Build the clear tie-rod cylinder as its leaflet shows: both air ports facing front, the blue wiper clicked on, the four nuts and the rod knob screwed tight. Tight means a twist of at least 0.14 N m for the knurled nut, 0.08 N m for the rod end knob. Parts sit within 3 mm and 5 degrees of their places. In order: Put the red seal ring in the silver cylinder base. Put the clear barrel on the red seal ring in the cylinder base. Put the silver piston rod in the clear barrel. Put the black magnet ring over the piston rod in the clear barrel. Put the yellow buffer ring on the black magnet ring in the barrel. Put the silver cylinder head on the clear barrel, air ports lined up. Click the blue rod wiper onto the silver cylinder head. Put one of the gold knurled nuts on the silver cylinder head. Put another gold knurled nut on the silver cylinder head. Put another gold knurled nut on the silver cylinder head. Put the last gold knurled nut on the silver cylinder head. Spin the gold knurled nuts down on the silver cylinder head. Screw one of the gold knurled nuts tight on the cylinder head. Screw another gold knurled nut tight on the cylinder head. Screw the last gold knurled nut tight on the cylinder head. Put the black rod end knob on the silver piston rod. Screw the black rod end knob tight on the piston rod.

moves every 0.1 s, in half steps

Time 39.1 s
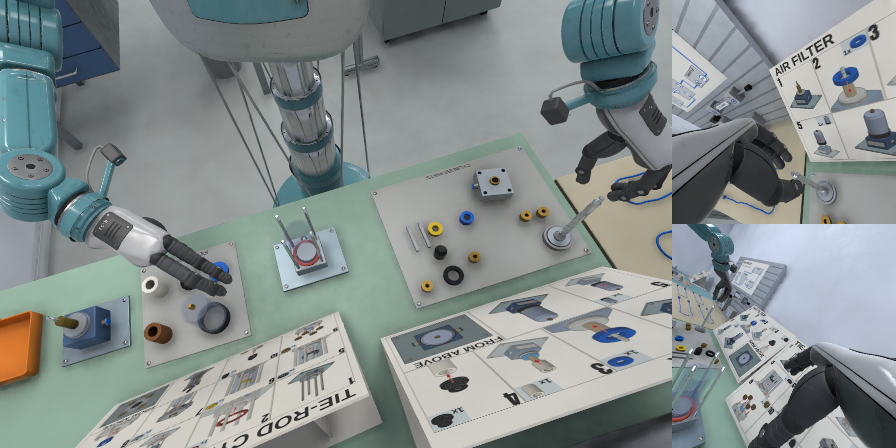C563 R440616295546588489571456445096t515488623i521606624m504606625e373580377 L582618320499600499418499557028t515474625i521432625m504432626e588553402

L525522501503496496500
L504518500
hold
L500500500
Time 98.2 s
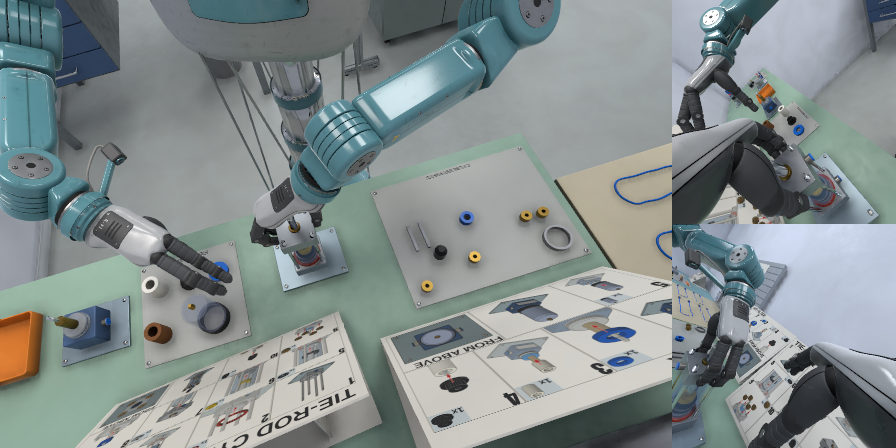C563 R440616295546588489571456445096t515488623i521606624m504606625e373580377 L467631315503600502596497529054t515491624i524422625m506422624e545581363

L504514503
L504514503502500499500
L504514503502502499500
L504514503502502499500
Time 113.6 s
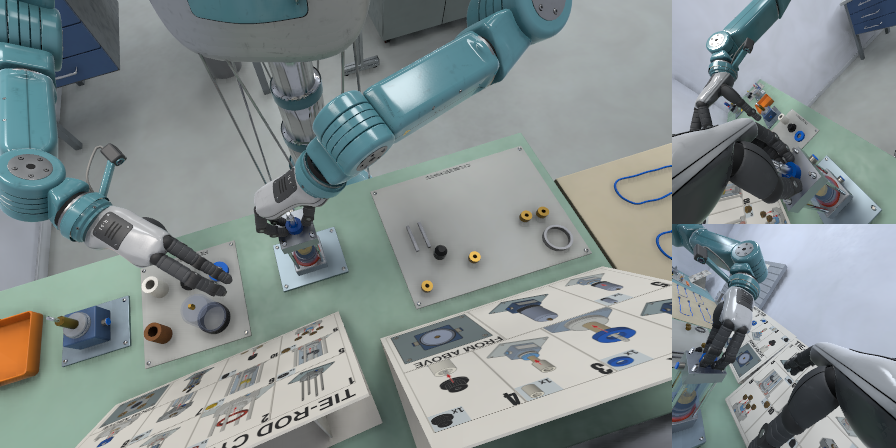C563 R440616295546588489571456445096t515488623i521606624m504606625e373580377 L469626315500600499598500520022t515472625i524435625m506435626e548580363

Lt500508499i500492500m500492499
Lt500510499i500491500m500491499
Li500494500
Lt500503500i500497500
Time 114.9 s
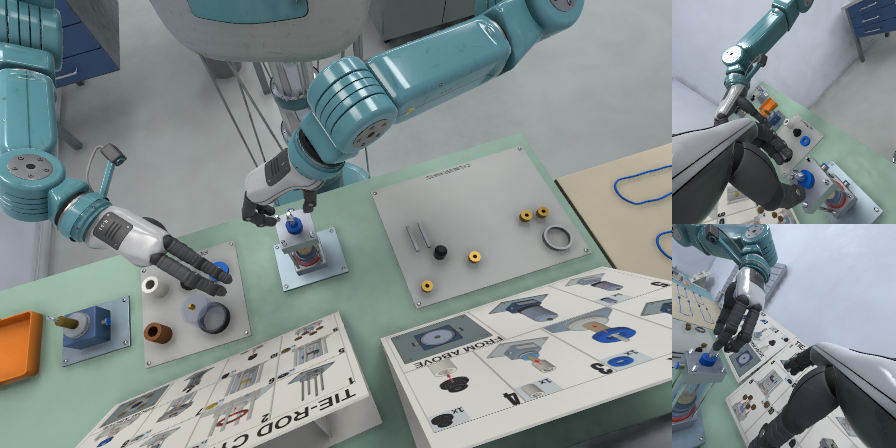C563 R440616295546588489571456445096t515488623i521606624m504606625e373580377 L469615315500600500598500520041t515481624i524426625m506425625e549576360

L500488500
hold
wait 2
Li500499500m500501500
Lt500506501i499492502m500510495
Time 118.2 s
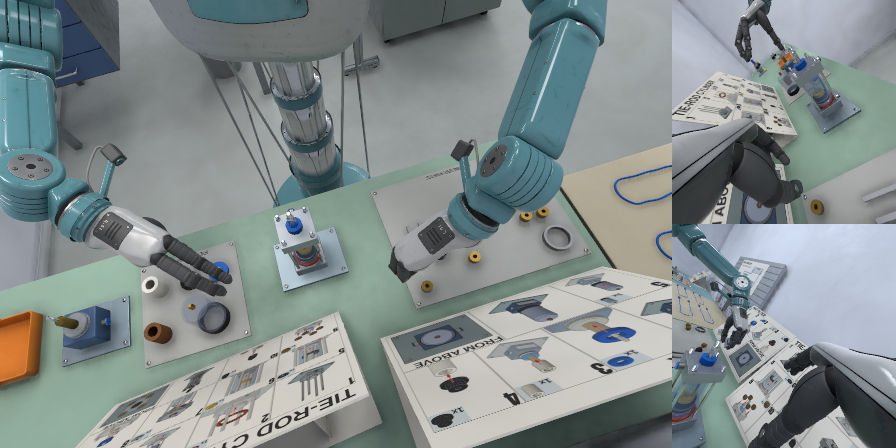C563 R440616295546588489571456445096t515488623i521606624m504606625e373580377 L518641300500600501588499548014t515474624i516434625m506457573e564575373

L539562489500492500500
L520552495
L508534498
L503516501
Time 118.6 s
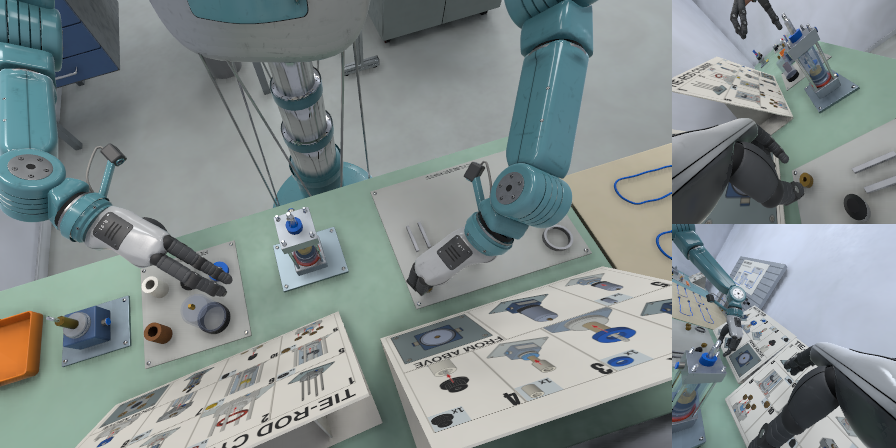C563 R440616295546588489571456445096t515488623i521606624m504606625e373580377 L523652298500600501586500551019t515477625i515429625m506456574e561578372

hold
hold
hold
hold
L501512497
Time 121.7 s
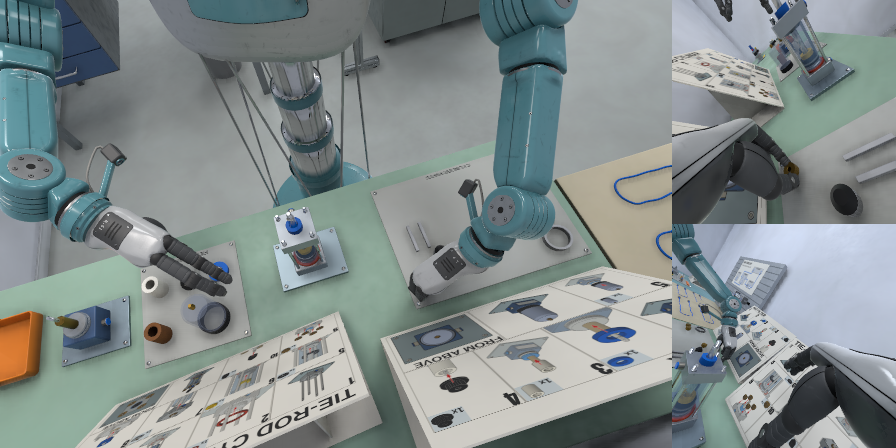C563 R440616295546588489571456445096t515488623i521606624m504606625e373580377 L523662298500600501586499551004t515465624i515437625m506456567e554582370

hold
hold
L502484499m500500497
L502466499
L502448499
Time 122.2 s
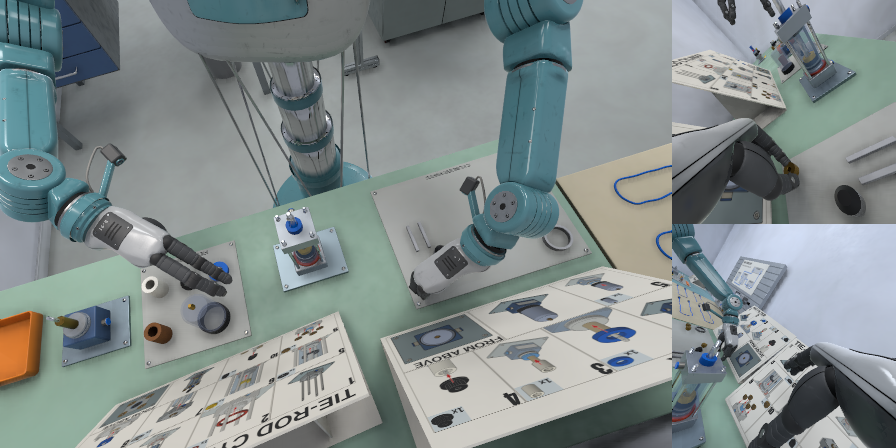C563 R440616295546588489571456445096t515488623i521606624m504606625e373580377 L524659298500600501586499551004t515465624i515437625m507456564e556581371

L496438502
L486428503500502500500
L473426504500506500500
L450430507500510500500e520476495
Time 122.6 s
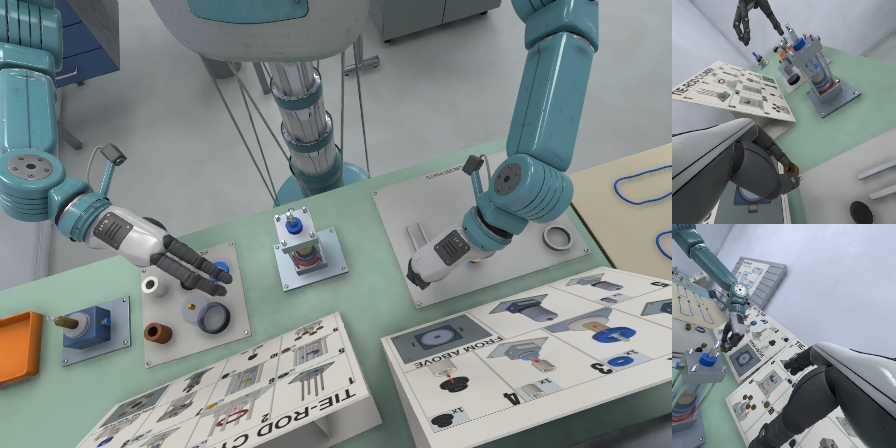C563 R440616295546588489571456445096t515488623i521606624m504606625e373580377 L521645298501600500587499550004t515465624i515437625m507456563e563576373

L432436512500514500500e507482487
L416444515501518502500e493492481
L406450518501520502500
L403454517501522502500
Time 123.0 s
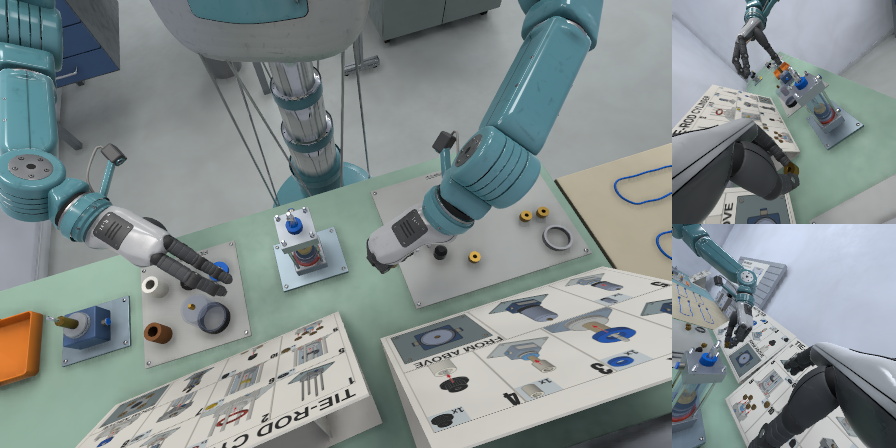C563 R440616295546588489571456445096t515488623i521606624m504606625e373580377 L504633301501600500592499539004t515465624i515437625m507456563e562574369

L406452513500522500500
R500500500 L406452513500520500500
L405452516501520502500
L406454518501520502500
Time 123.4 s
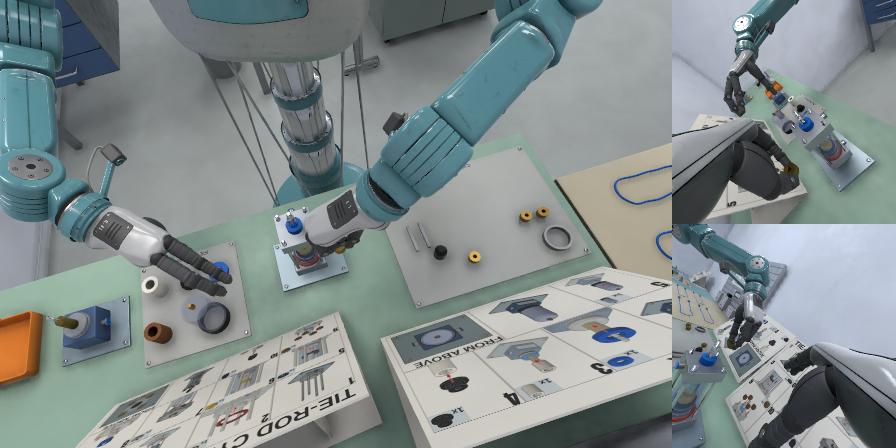C563 R440616295546588489571456445096t515488623i521606624m504606625e373580377 L485623304501600500597499525004t515465624i515437625m507456563e554575362

L407458515500520500500
L417478513500518500500
L430500508501516502500
L458518505
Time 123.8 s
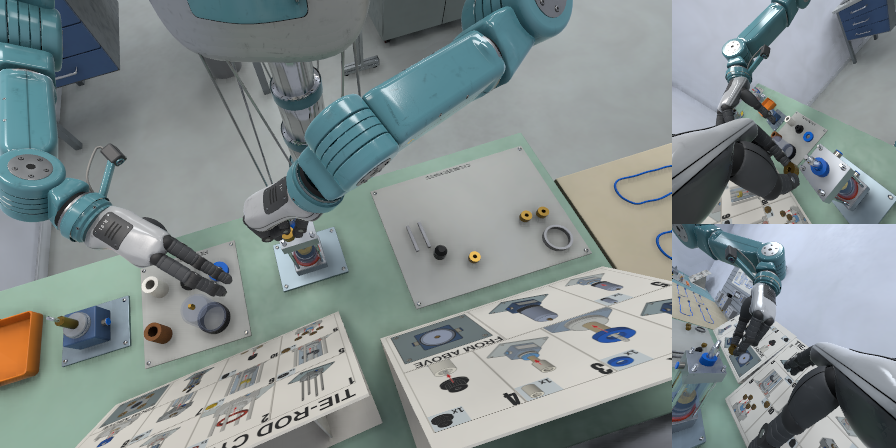C563 R439616295546588489571456445096t515488623i521606624m504606625e373580377 L467618307500600500599499512004t515465624i515437625m507456563e543575355

L484522504
L499516503
hold
L500502500
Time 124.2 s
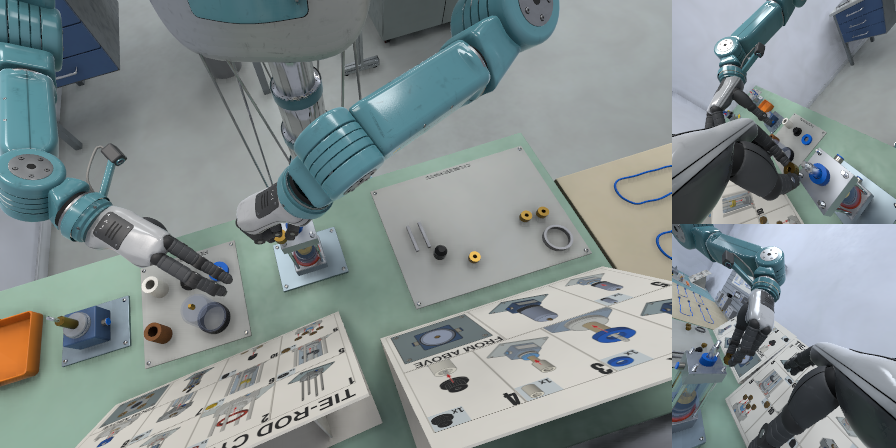C563 R440616295546588489571456445096t515488623i521606624m504606625e373580377 L465621307500600501599500511004t515465624i515437625m507456563e541576356

hold
hold
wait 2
L500502500499500498500
L500506500
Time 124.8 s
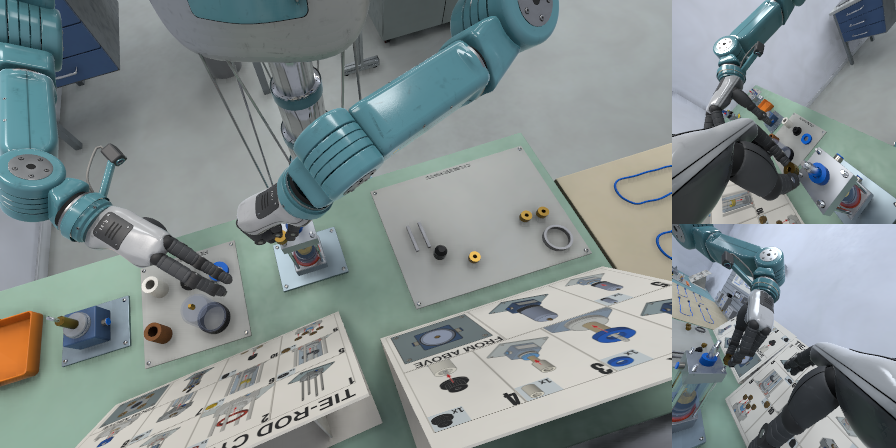C563 R440616295546588489571456445096t515488623i521606624m504606625e373580377 L465622307501600500599499511004t515465624i515437625m507456563e541576356

L500510500
L500512500
L500512500
L500512500
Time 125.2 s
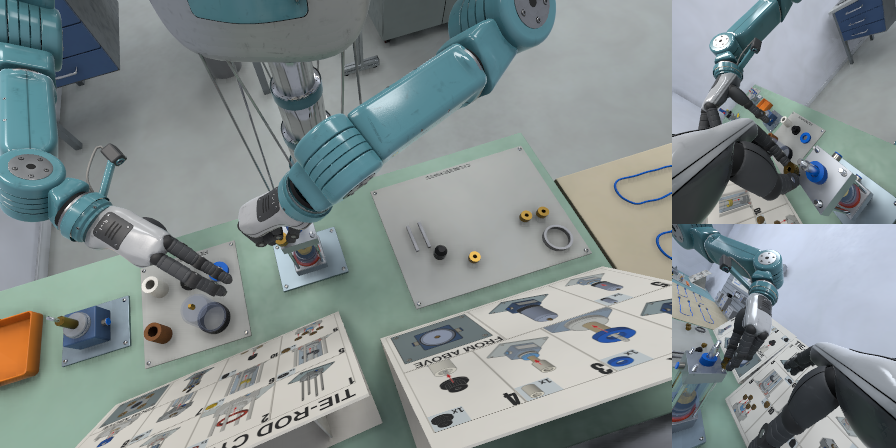C563 R440616295546588489571456445096t515488623i521606624m504606625e373580377 L465624307501600500599499511004t515465624i515437625m507456563e541577356

L501514502
L501510502
hold
L500500500
L500500500500500500500
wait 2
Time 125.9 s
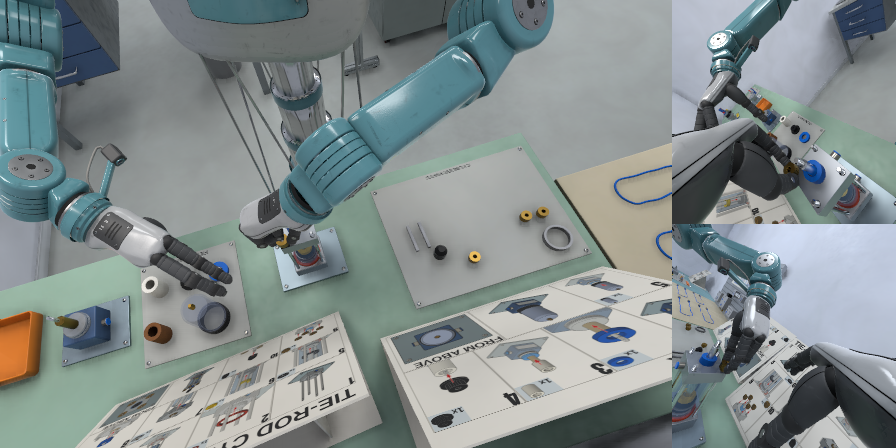C563 R440616295546588489571456445096t515488623i521606624m504606625e373580377 L465625307500600500599500511004t515466624i515437625m507455563e540578356

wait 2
Lt501489497i502512496m500499499
Lt501496499i501505499m500499500
Lt500501500i500499500m500501500
Lt500501500m500501501
Lt500501500i500498500
L502500499t500502500i500498500
Lt500506500i500495500m500500501
Lt500507500i500495500m500500502
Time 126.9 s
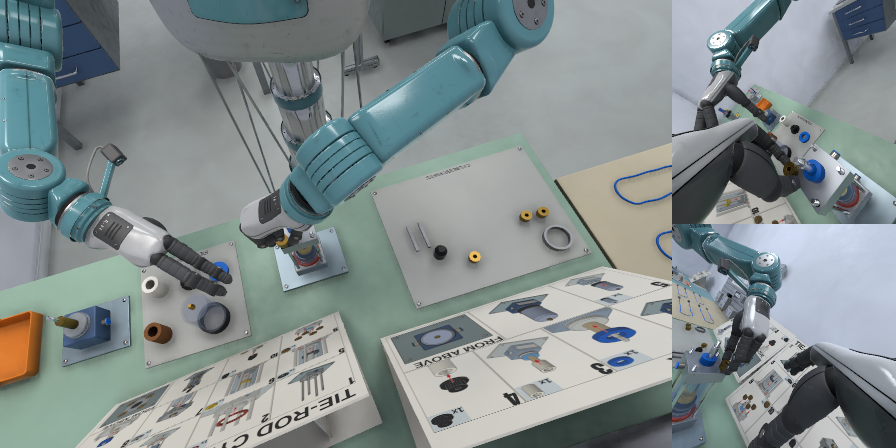C563 R440616295546588489571456445096t515488623i521606624m504606625e373580377 L465625307500600500599500511009t515469624i515433626m507456564e541578356

L500500500i500497500m500500506
Li500500499m500500506
Li500501500m500500506
Lm500500502
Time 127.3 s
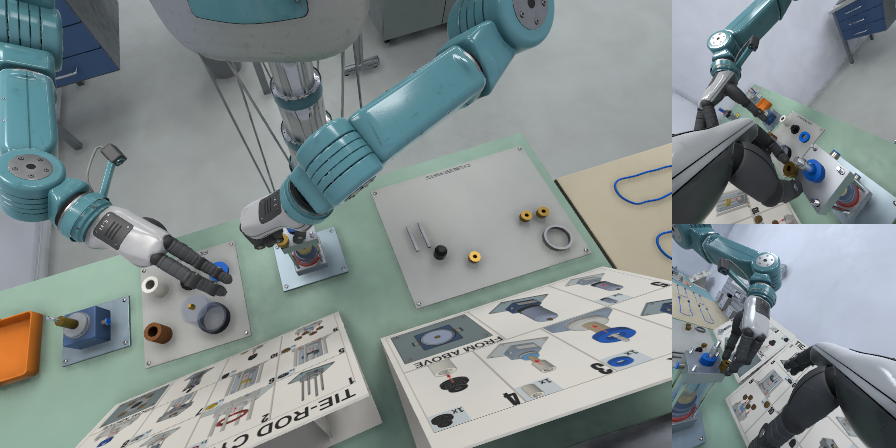C563 R440616295546588489571456445096t515488623i521606624m504606625e373580377 L465625307500600500599500511016t515474624i515431625m507456570e541578356

Lm500500502
Lm500500502
hold
Lm499500502
L500492500t501503500i500498500
L500476500
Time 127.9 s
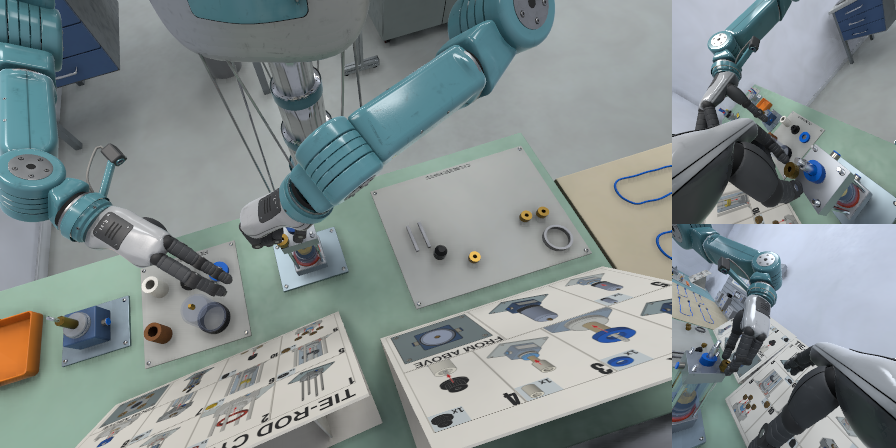C563 R440616295546588489571456445096t515488623i521606624m504606625e373580377 L465624307500600500599500511017t515476624i515430626m506457574e541577356

L512464501500498500500t500503500m500500501
L539468503500494500500
L569488504500490500500
L587518504500486500500
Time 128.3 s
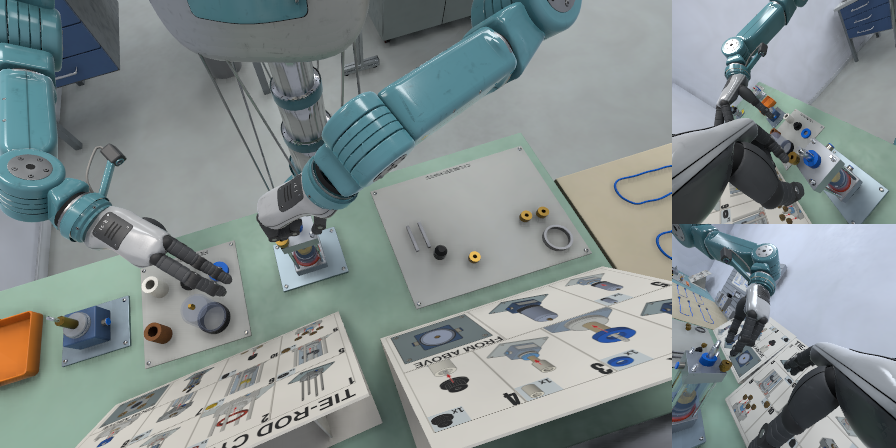C563 R440616295546588489571456445096t515488623i521606624m504606625e373580377 L475620308501600500599500516020t515478624i515429626m506457574e548575358

L594540504500486500500
L598548504500486500500
L600546504500484500500
L600546504500484500500
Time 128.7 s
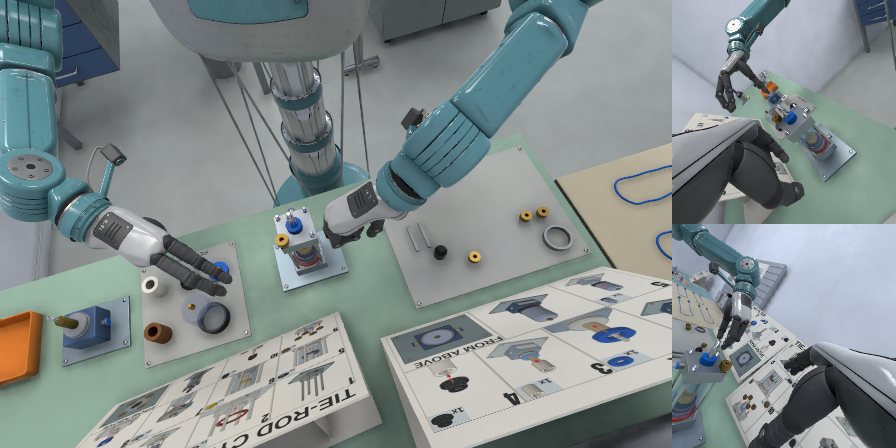C563 R440616295546588489571456445096t515488623i521606624m504606625e373580377 L496629309500600500596500527020t515478624i515429626m506457574e561575368

L598546504500484500500
L600546504500484500500
L600546504500484500500
L601546505500486500500
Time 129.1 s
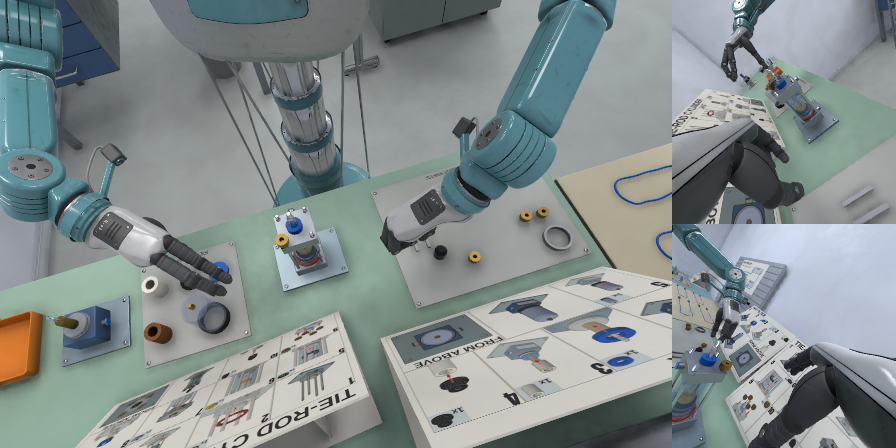C563 R440616295546588489571456445096t515488623i521606624m504606625e373580377 L516639310500600500593500538020t515478624i515429626m506457574e569573377

L602546507502486499500
L600544508502484499500
L596542508500484500500
L588538505499486498500
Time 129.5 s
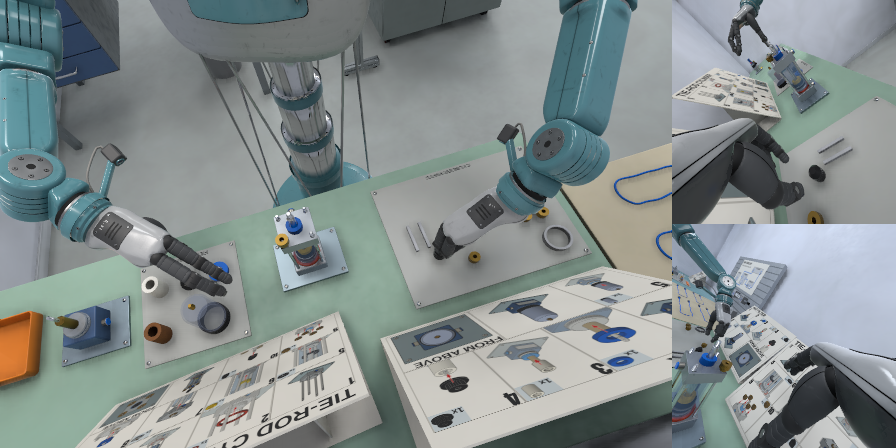C563 R440616295546588489571456445096t515488623i521606624m504606625e373580377 L537648311500600500588500548020t515478624i515429626m506457574e574572383

L573530504499488498500
L550522502
L527514500500496500500
L511506499
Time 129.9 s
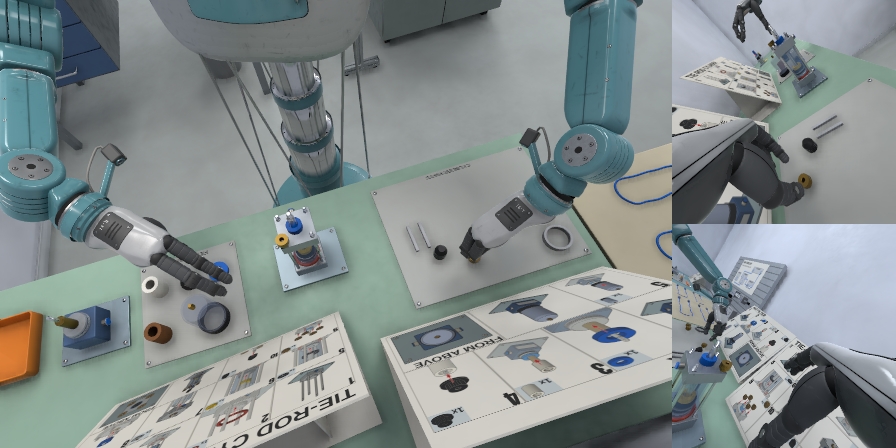C563 R440616295546588489571456445096t515488623i521606624m504606625e373580377 L546652312500600500586500552020t515478624i515429626m506457574e574572385

hold
hold
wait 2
L499512498
L500528496
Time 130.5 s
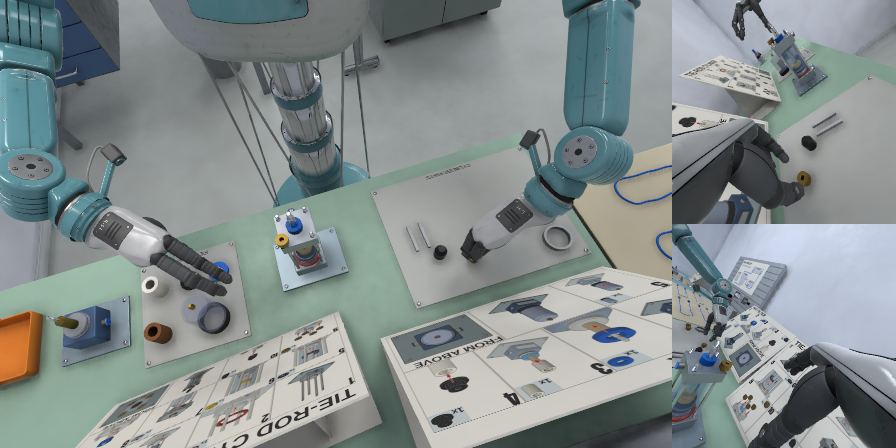C563 R440616295546588489571456445096t515488623i521606624m504606625e373580377 L546653311500600500586500552020t515478624i515429626m506457574e573573385

L500542496
L503544496
L501536497
L499526498
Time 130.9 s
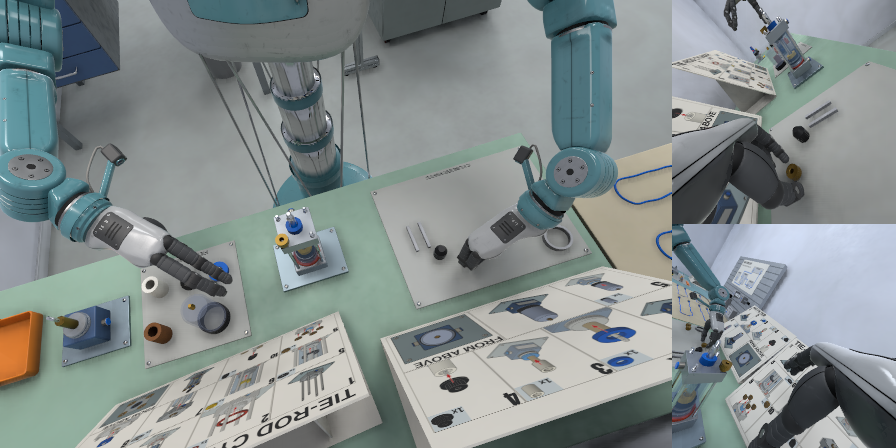C563 R440616295546588489571456445096t515488623i521606624m504606625e373580377 L547661311500600500585500552020t515478624i515429626m506457574e568578382

hold
L500504500
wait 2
Lt500495500i500506500
hold
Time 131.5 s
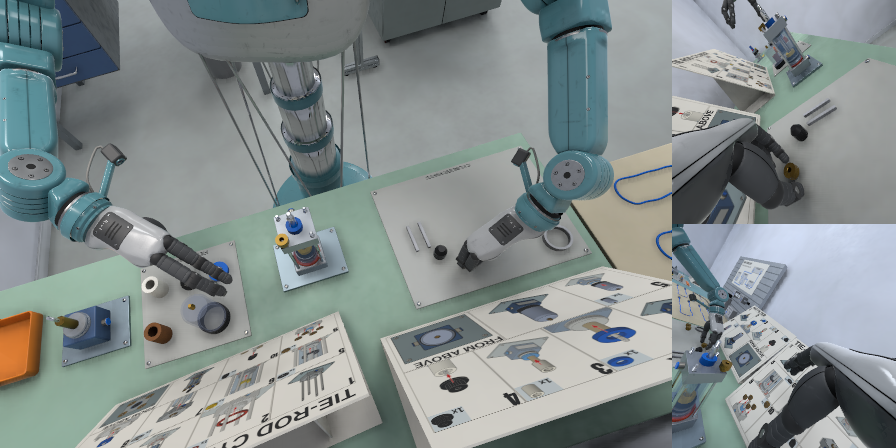C563 R440616295546588489571456445096t515488623i521606624m504606625e373580377 L546662311500600500586500552019t515477624i515430626m506457574e566579382

Lt500495500i500506500
Lt500496500i500506500
Lt500496500i500506500
Lt500496500i500506500
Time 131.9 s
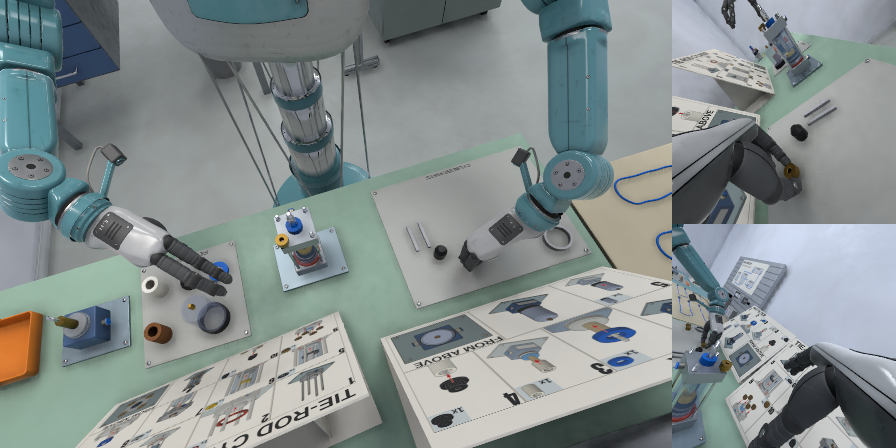C563 R440616295546588489571456445096t515488623i521606624m504606625e373580377 L546662311500600500586500552009t515471624i515438626m506457574e567579382

Lt500496500i501507500
Lt500497499i501505498
Lt501492497i502510496m500500497
Lt501486495i502514494
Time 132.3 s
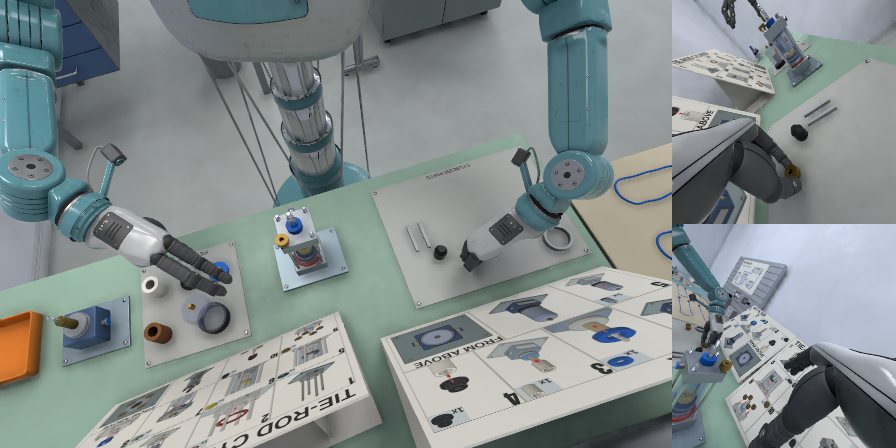C563 R440616295546588489571456445096t515488623i521606624m504606625e373580377 L546662311500600500586500552007t515471624i516441626m506457574e567579382

Lt501485495m500500497
Lt501485496m500500497
Lt501486496m500500497
Lm500500497
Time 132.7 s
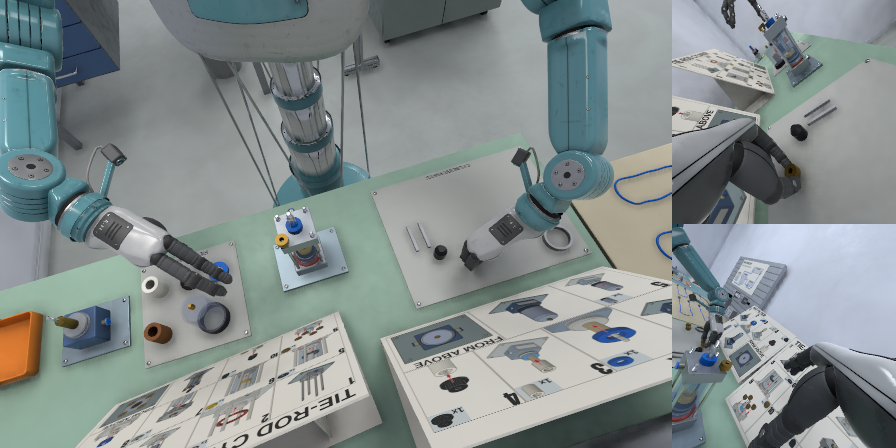C563 R440616295546588489571456445096t515488623i521606624m504606625e373580377 L546662311500600500585500552006t515470624i516441625m506456570e567579382

Lm500500497
Lt501490498i502509498m500500497
Lt501494499i501505499m500500497
L500496500m500500497
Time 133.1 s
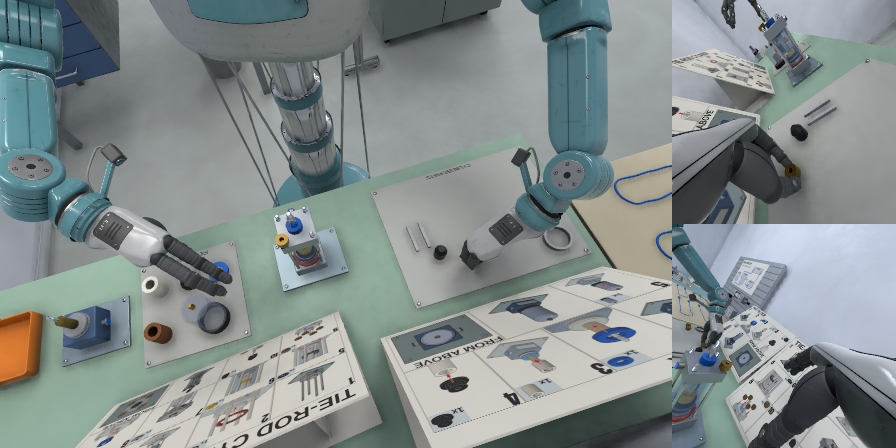C563 R440616295546588489571456445096t515488623i521606624m504606625e373580377 L546662311500600500585500552007t516470624i516440626m506456566e566579382

L498482501i500507498m500499498
L492466502
L468452503500502500500e532470511
L438444506t500493498m500500499e530468507
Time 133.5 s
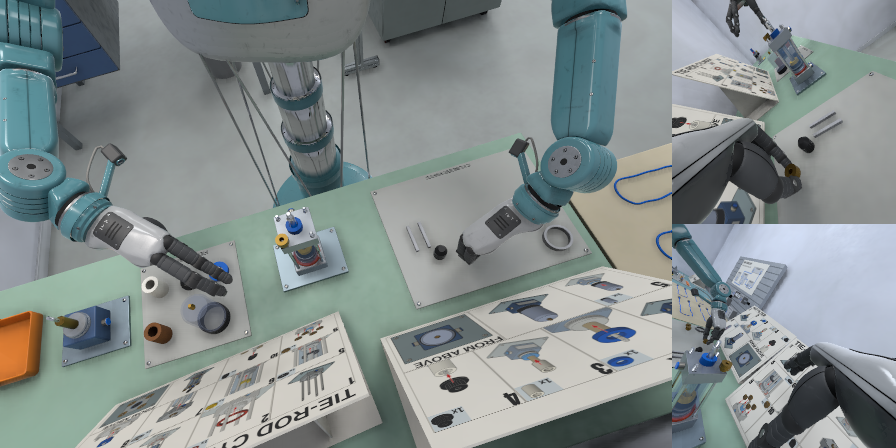C563 R440616295546588489571456445096t515488623i521606624m504606625e373580377 L542655311500600500586500551007t516470624i516440626m506455564e571575383

L419440507500502500500t500492498i501508497
L411440509500502500500t500490498i501510497
L406442509501504502500t501489497i502511496m500500499
L406444509t501488497i502512496
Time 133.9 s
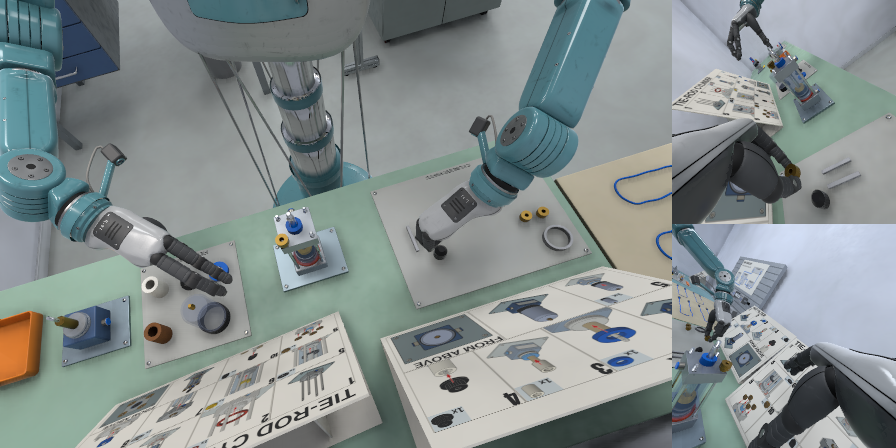C563 R440616295546588489571456445096t515488623i521606624m504606625e373580377 L523642313500600500587500549007t516470624i516441626m506455563e574571383

L406442509501502502500t501486496i502514495
L406440509500502500500
L408436508500504500500
L410436507
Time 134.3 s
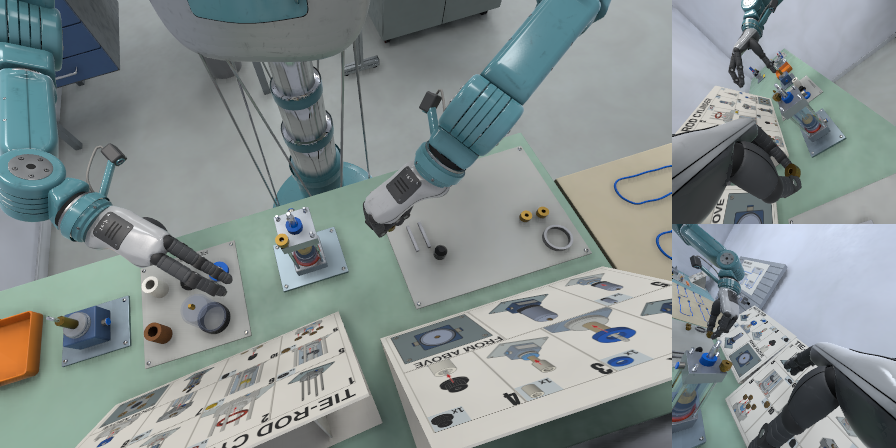C563 R440616295546588489571456445096t515488623i521606624m504606625e373580377 L504630315501600500588499548006t516470624i516441625m506455563e572571379

L411438509501502502500
L409440510501502502500
L409438510501504502500
L409438510
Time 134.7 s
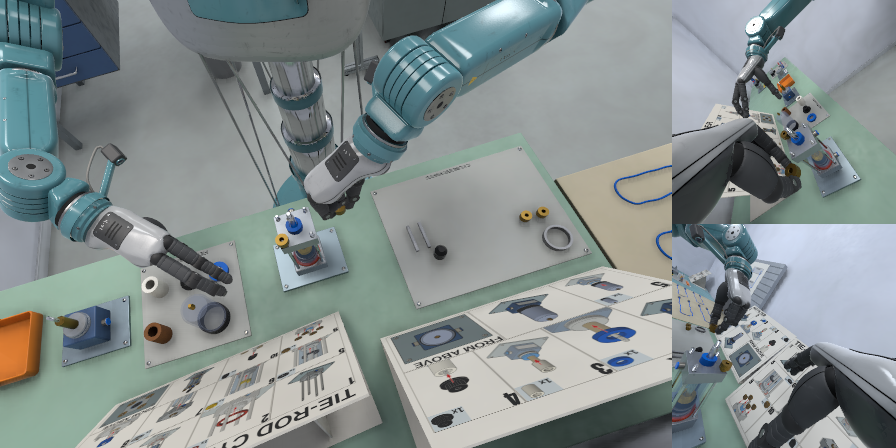C563 R440616295546588489571456445096t515488623i521606624m504606625e373580377 L485617316500600500589500546006t516469624i516441625m506455563e564574372

L409438510500502500500
L409444510500502500500t500491497i501509497
L412470508500504500500t500494498i501506498
L420504506
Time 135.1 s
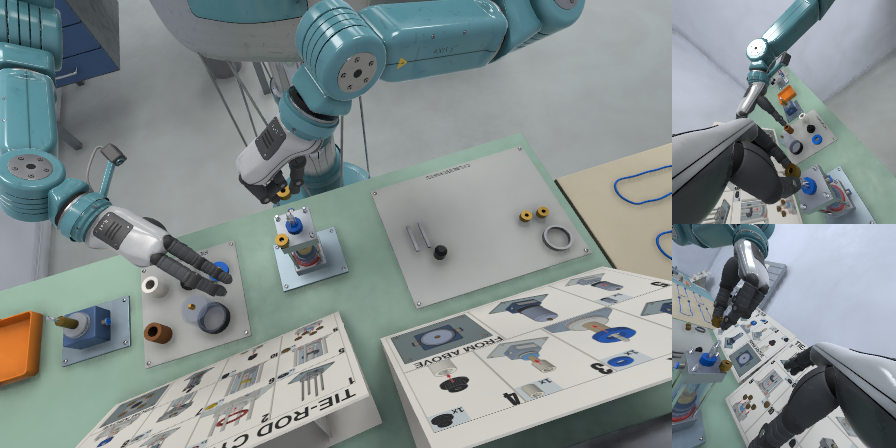C563 R440616295546588489571456445096t515488623i521606624m504606625e373580377 L466608318500600500590500544007t515470624i516441625m506455563e551577362

L448544504i501506498m500500501
L479568502
L496564502t501492498i501507498
L500540500t501491498i502509497
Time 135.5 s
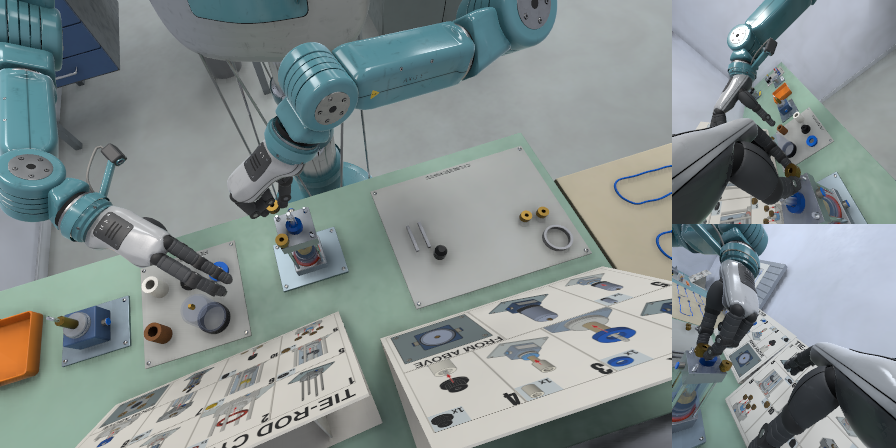C563 R440616295546588489571456445096t515488623i521606624m504606625e373580377 L462620318500600500590500544007t515470624i516440625m506455564e545582363

L499518498t501492498i501508498m500500499
Lt501494499i501506498
Lm500499500
Lm500500501
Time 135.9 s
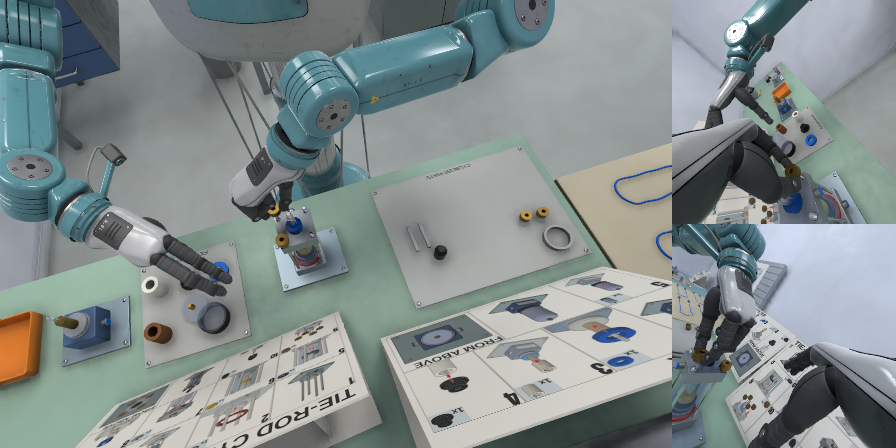C563 R440616295546588489571456445096t515488623i521606624m504606625e373580377 L461621318500600500590500544007t515470624i516441625m506455563e545582364

hold
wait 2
L500502500
L500508500
L497512499
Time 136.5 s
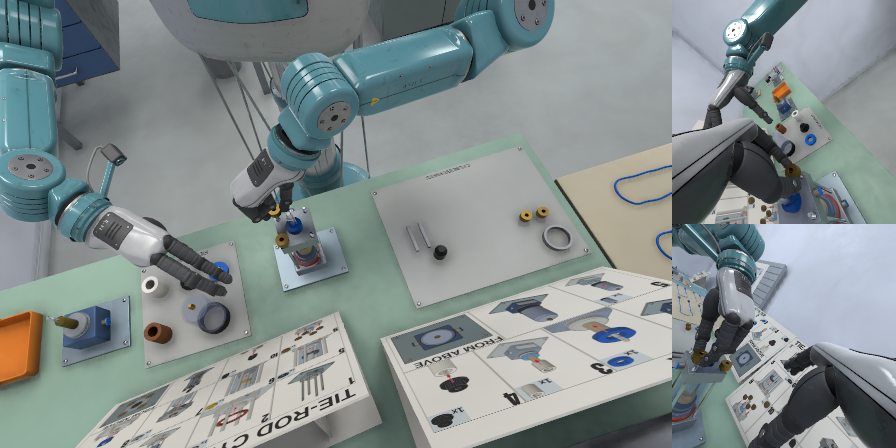C563 R440616295546588489571456445096t515488623i521606624m504606625e373580377 L462622318500600500590500544007t515470624i516440625m506455564e545583364

L497512499
L499512498
L500512500
L500510500
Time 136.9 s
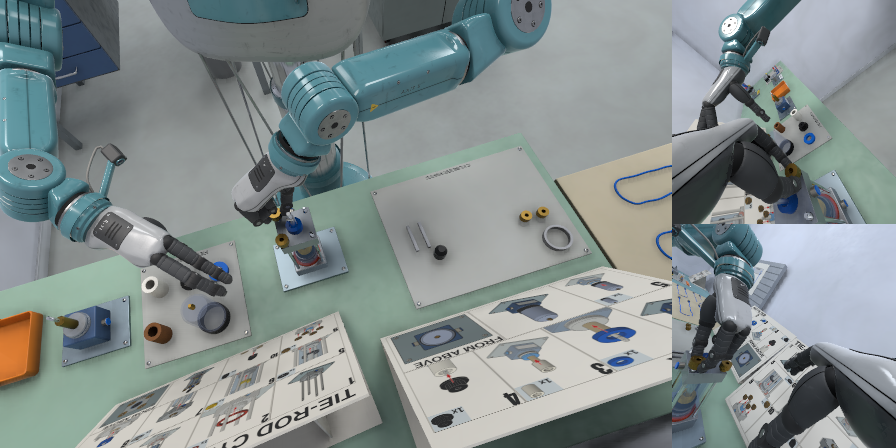C563 R440616295546588489571456445096t515488623i521606624m504606625e373580377 L461625318500600500590500544007t515470624i516440625m506455564e544583365

L500510500
hold
Lt501493498
L500500500t501491498i501508498
Lm500500499
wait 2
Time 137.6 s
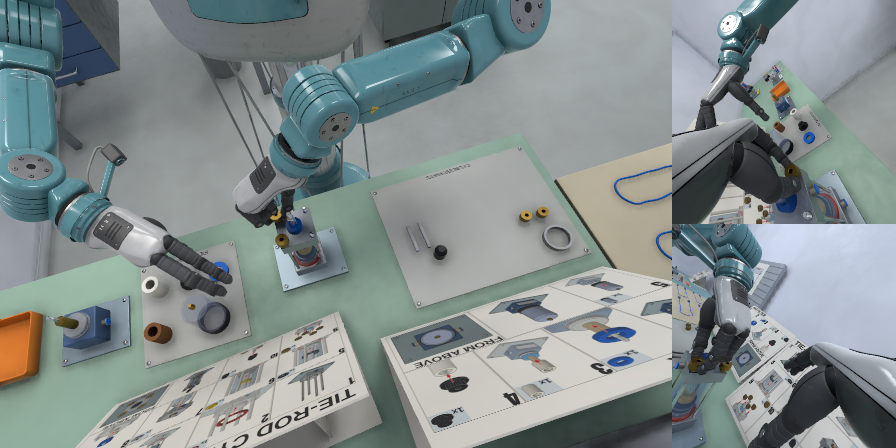C563 R440616295546588489571456445096t515488623i521606624m504606625e373580377 L461625318500600500590500544007t515470624i516440626m507455563e544583365

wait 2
L498500501t501496499i501504499
Lt499500500i500500501
Lt500501500i500499500
Lt500501500i499498500
Lt501502500i500498499
Lt501503500i500497500
Lt501506500i500493500m500500503
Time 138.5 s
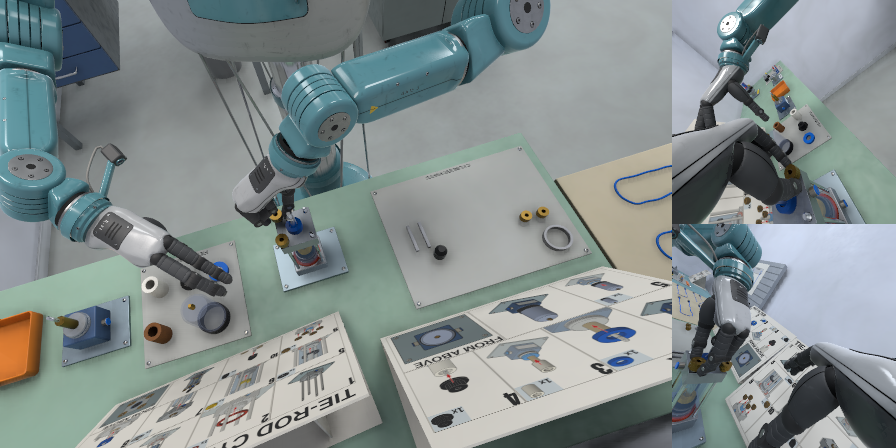C563 R440616295546588489571456445096t515488623i521606624m504606625e373580377 L461625318500600500590500544012t515473625i516438626m507455563e544584365

Lt500504500m500500505
Lt500501500m500503506
Lm500501506
Lm500500505
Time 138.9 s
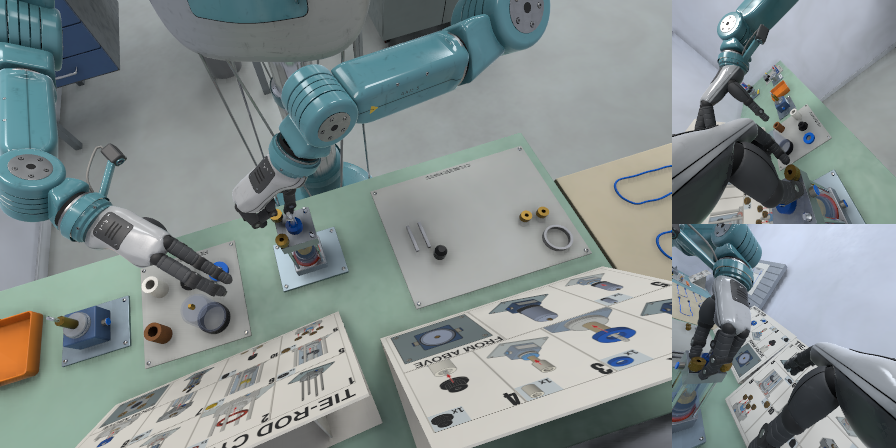C563 R440616295546588489571456445096t515488623i521606624m504606625e373580377 L461625318500600500590500544017t515476625i515432626m507458569e544584365

Lt500499500
Lm500500502
Lm500500502
hold
L500498500t500502500i500498500
L500482500i500497500
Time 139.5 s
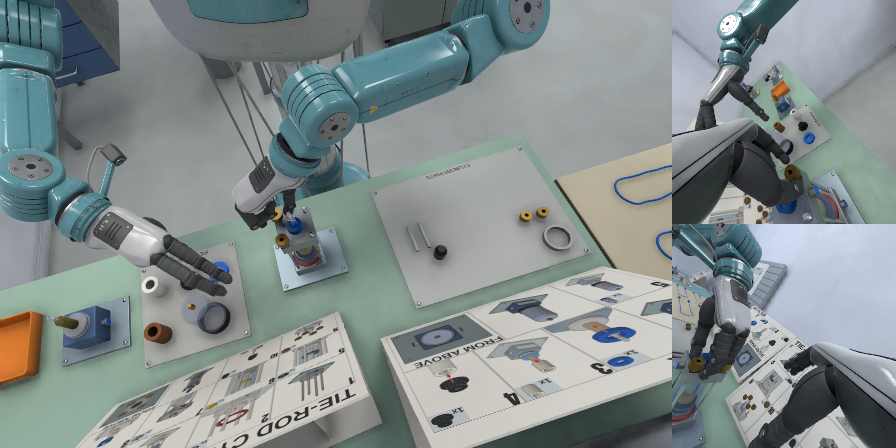C563 R440616295546588489571456445096t515488623i521606624m504606625e373580377 L461625318500600500590500544017t515476625i515431626m507457574e544584365

L501462502
L507436501500496500500
L521424501500490500500
L555450506500474500500
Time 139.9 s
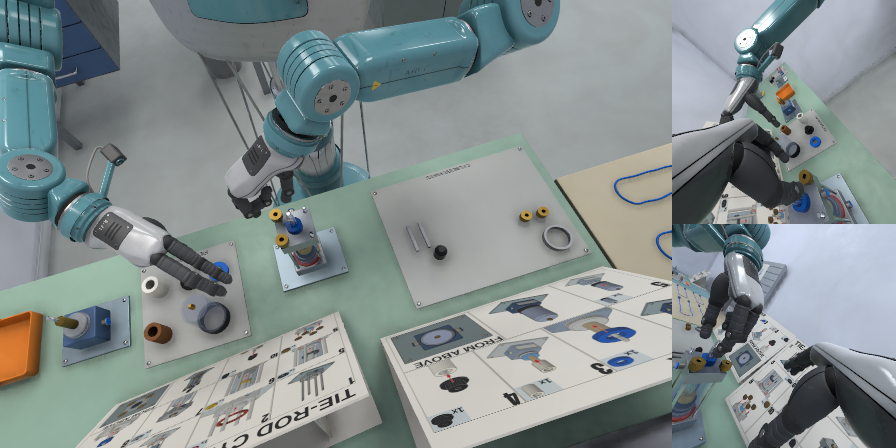C563 R440616295546588489571456445096t515488623i521606624m504606625e373580377 L463614318500600500588500547020t515477625i515429626m507457574e546581363

L588492510500460500500
L606524512500452500500
L607538509500450500500
L605540508500452500500
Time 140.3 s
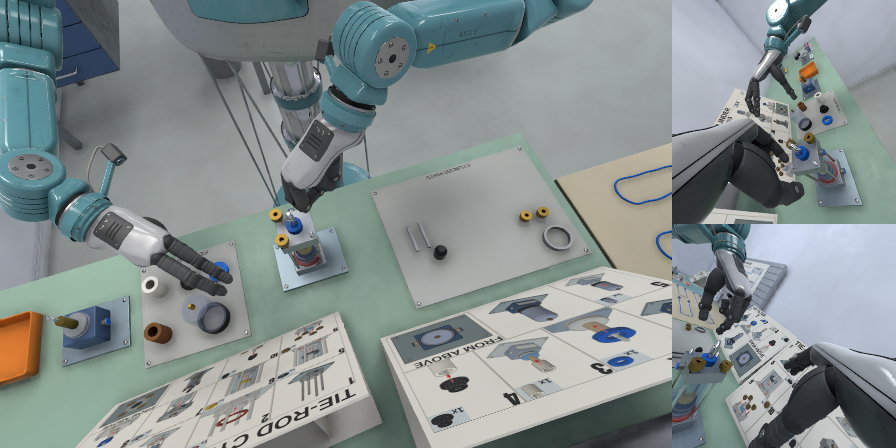C563 R440616295546588489571456445096t515488623i521606624m504606625e373580377 L483616320500600500569501573020t515477625i516429626m507457574e561580375

L604540511502452499500
L603540513501452497500
L601540514499450498500
L603540513499450498500
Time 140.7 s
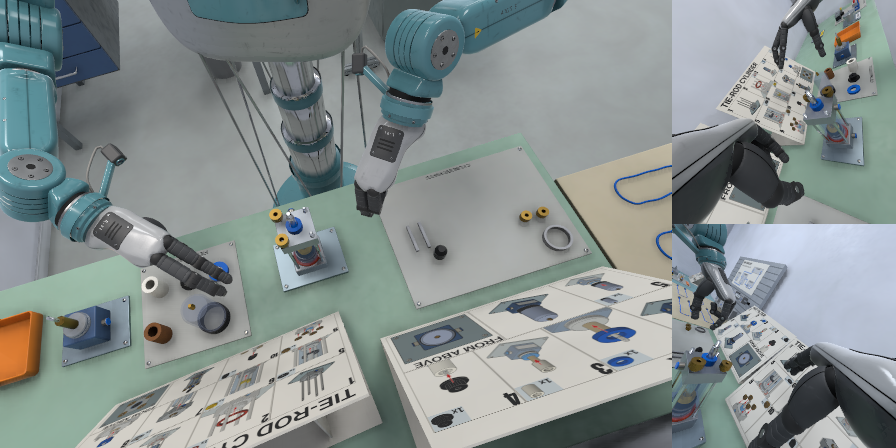C563 R440616295546588489571456445096t515488623i521606624m504606625e373580377 L504624323500600500539500592020t515477625i516429626m507457574e572576390

L606540512500452500500
L604540511500452500500
L602540512499450498500
L603542513499450498500
